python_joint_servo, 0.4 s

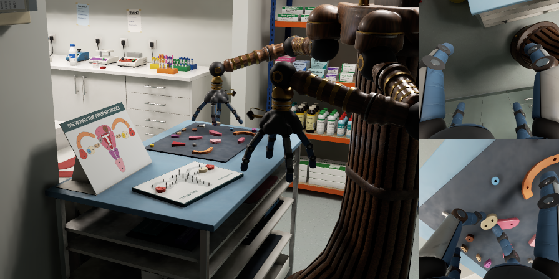R joints 98 85 -107 92 85 -73 -69, 449 -759 65, 0 0 -100, 42 91 0, 26, tips 0 -23 179, 135 0 167, 0 23 179, -128 0 171. L joints 86 78 -83 130 85 -103 132, 479 430 235, 0 0 -100, -2 -100 0, 195, tips 0 110 179, 110 0 179, 0 -110 179, -110 0 179. Torso joints 401. Base. Camera 964 1904 774, -17 -94 -29, -98 17 1
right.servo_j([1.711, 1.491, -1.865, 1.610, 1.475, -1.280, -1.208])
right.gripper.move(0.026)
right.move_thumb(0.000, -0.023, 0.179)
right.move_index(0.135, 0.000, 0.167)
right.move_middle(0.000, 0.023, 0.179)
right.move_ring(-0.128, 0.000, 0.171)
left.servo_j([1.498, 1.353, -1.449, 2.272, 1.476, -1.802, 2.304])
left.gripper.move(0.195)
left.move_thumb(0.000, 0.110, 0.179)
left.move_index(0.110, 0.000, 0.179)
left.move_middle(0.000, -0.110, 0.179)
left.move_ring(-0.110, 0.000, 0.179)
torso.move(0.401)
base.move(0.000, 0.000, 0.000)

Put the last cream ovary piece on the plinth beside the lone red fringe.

right.servo_j([1.623, 1.506, -1.870, 1.788, 1.438, -1.291, -1.100])
right.gripper.move(0.011)
right.move_thumb(0.000, -0.020, 0.177)
right.move_index(0.131, 0.000, 0.170)
right.move_middle(0.000, 0.017, 0.176)
right.move_ring(-0.126, 0.000, 0.171)
left.servo_j([1.499, 1.351, -1.452, 2.272, 1.473, -1.801, 2.303])
torso.move(0.402)
